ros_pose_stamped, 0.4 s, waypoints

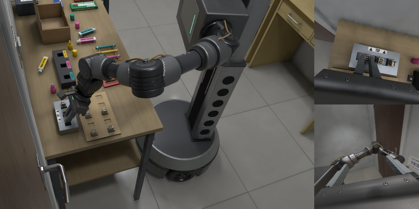R 315 64 496, -4 100 -7, 100 4 7, 110. L 639 338 52, 42 10 -90, 23 -97 -1, 14. Base. Camera 535 1114 1070, -20 -62 -76, -98 14 14
right_pose: {position: {x: 0.3147, y: 0.0644, z: 0.4955}, orientation: {x: -0.490, y: -0.543, z: -0.489, w: 0.475}}
right_gripper: {position: 0.1100}
left_pose: {position: {x: 0.6388, y: 0.3382, z: 0.0523}, orientation: {x: -0.969, y: -0.110, z: -0.221, w: 0.028}}
left_gripper: {position: 0.0141}
base: {forward: 0.0000, left: 0.0000, turn_left: 0.000}

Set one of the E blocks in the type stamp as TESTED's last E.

right_pose: {position: {x: 0.3150, y: 0.0648, z: 0.4953}, orientation: {x: -0.490, y: -0.543, z: -0.489, w: 0.475}}
left_pose: {position: {x: 0.6389, y: 0.3383, z: 0.0516}, orientation: {x: -0.969, y: -0.110, z: -0.221, w: 0.028}}
left_gripper: {position: 0.0281}
base: {forward: -0.0003, left: 0.0000, turn_left: 0.001}
